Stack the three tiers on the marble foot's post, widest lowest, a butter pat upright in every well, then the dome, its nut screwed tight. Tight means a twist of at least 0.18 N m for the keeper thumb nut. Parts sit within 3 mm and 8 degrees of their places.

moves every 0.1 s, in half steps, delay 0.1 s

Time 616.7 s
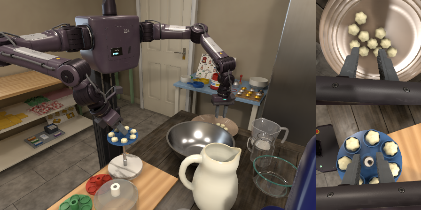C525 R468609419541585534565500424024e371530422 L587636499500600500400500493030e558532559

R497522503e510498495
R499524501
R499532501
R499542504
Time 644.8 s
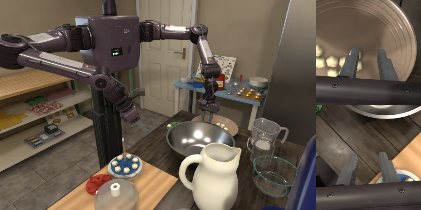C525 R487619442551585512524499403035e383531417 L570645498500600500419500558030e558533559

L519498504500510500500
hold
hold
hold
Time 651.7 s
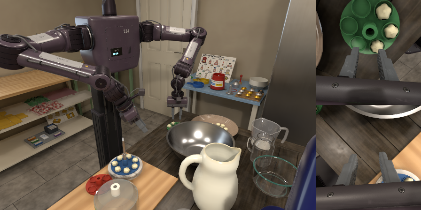C525 R487619442552585512525499403035e383531417 L528645510500600499400500510030e558537567

L602502491500446500500
L602502491500444500500e500498503
L600500493500444500500e500500494
L597500493500446500500e500504489
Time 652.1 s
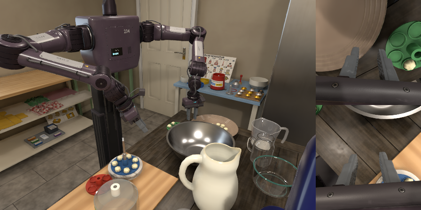C525 R487619442551585512524499403035e383531417 L552644508500600500406500466030e558536571

L595502493500448500500e499506483
L589500493500452497500e499508477
L565498495500464497500e501506473
L541500497500476500500
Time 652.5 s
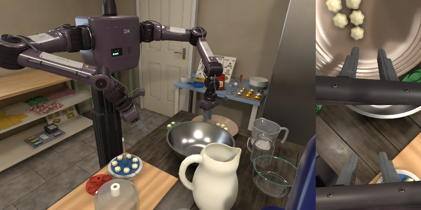C525 R487619442551585512524499403035e383531417 L571645506499600500424499435030e558538569

L518498498
hold
L499498501
hold
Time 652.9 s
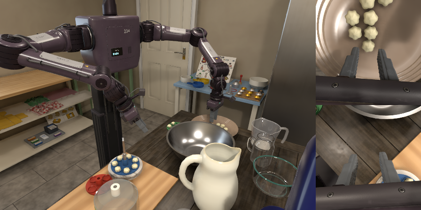C525 R487619442551585512525499403035e383531417 L579645505499600500435500424030e558538566

L497502503500498500500
L497514503500490500500
L499528501500486497500
L499532501500488497500
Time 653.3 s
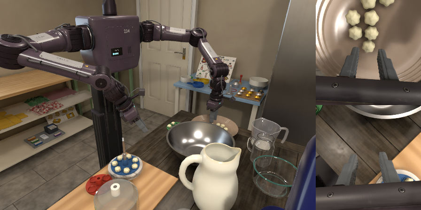C525 R487619442551585512524499403035e383531417 L579646506500600500437500422030e558539566

L499526501500494500500
L497514500
hold
hold
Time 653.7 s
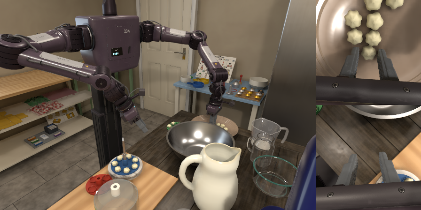C525 R487619442551585512525499403035e383531417 L579652505500600500442500419030e558542564

L497498503499500499497
L499498501500500500496
L499500501500500500500
L499500501
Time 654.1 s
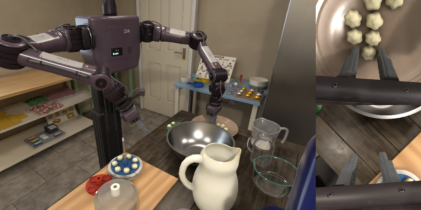C525 R487619442551585512525499403035e383531417 L579652506500600500442500419030e558542564

L499498501500500500497
L499498501
L499498501500500500497
hold
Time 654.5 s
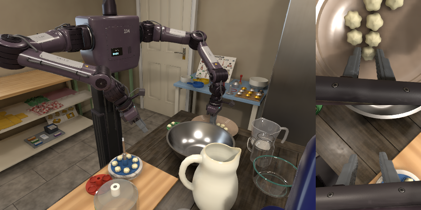C525 R487619442551585512524499403035e383531417 L579653505500600500442500419024e558542564

hold
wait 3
L496498502
hold
hold
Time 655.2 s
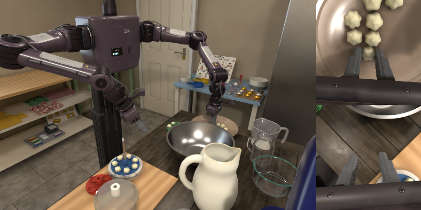C525 R487619442551585512525499403035e383531417 L579653505500600500442500419022e558542564

hold
L497474503
L492450503500496500500
L470452502500486500500
L444468507500474500500
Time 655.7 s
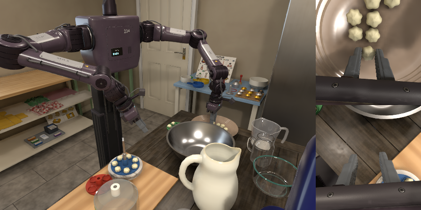C525 R487619442551585512525499403035e383531417 L579649506500600500442500419022e558540567

L418484508500462500500
L399498512500452500500
L393504512500448500500
L394504510500448500500e499512501
